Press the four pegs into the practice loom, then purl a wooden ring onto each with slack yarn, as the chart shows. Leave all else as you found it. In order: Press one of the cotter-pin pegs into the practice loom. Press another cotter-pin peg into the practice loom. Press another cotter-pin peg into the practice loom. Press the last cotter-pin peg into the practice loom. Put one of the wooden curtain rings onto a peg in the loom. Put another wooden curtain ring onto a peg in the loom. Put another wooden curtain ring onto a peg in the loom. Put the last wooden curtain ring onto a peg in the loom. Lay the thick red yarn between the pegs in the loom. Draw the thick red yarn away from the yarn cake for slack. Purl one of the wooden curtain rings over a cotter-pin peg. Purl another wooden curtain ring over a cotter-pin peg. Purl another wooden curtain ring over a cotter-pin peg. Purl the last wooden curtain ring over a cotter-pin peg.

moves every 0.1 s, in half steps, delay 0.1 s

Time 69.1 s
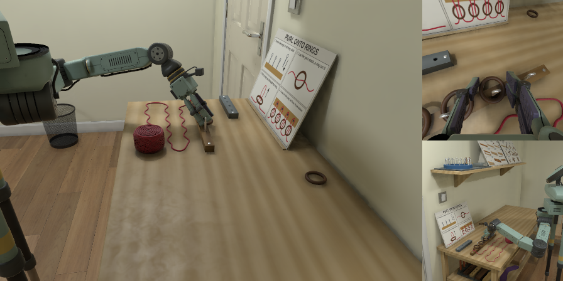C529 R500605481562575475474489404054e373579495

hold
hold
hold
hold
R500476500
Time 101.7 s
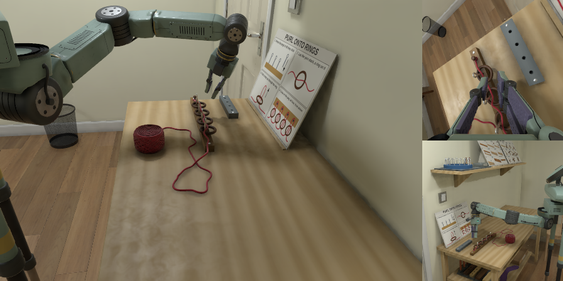C529 R504594508470589534588540474019e432538489

R501528504493500537500e571506467
R501530504493500537500e574510464
R499528506494500536500e570514463
R497524505495500532500e563516465
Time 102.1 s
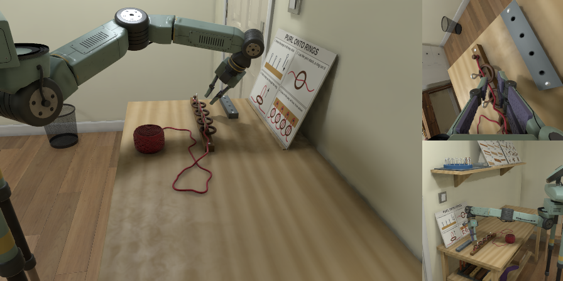C529 R504600509447579530575560472019e447540482

R495522505496502528500e553512467
R492522506498502516500e531504480
R488526508500500508500e506502493
R481524510
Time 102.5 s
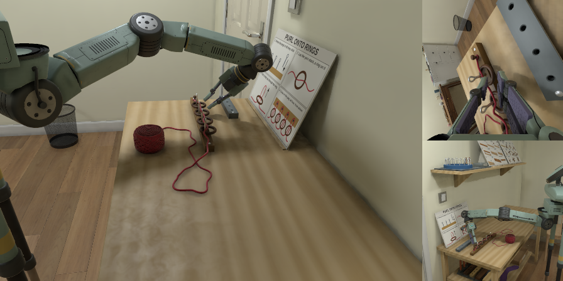C529 R503604510437572528566569470019e454542478

R479524510
R488514508
R496506501
hold
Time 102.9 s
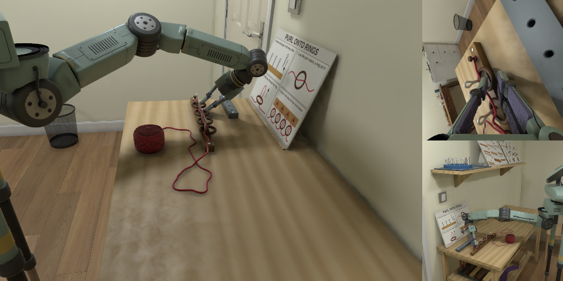C529 R500608512436572528566570471019e452543479

R500500500500500500481
hold
hold
hold
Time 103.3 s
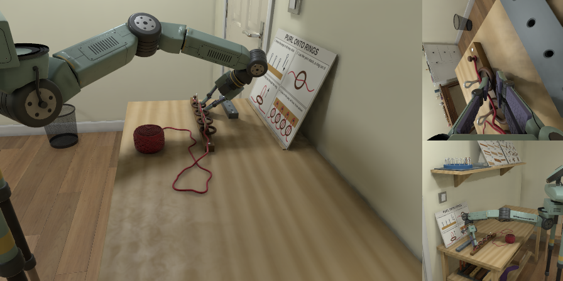C529 R500608512436572528565570471011e452543479

hold
hold
hold
hold
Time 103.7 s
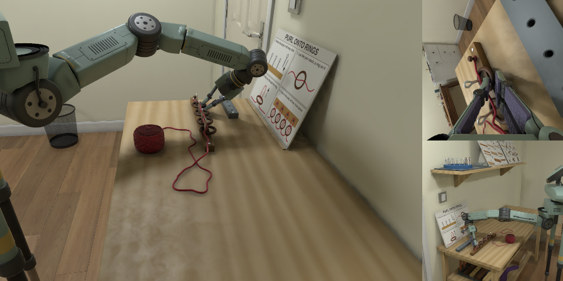C529 R500608512436572528565570471010e452543479

R498496500502500490500
R496492499502500482500
R494486499504500472500
R495484497506500466500
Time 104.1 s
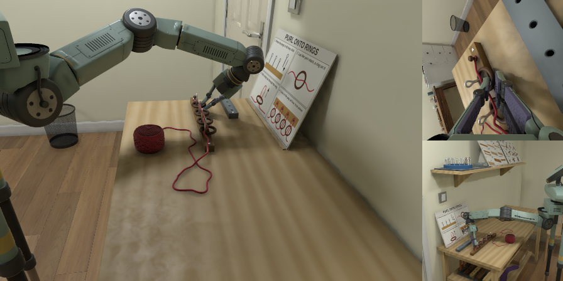C529 R499607512445578530573563472010e446538482

R493482496507500463500
R492482498505500460500
R492482500505500460500e414472526
R492484500505500462500e413492529
